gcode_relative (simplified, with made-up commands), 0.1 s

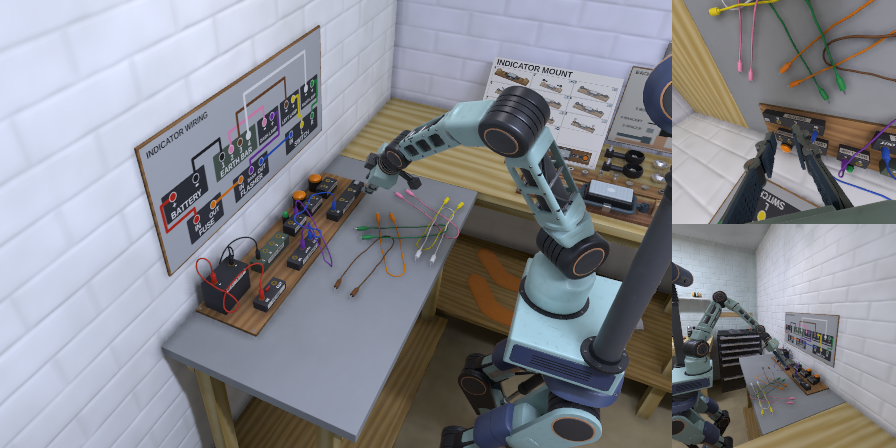R 546 -199 153, 44 -48 -76, -3 83 -55, 28. Base. Camera 147 967 1009, 31 -71 -63, -92 -40 0

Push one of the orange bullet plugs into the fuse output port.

G91 G1 X-4.6 Y-3.5 Z-5.7 A1.4 B-2.1 C-3.3 S28.4
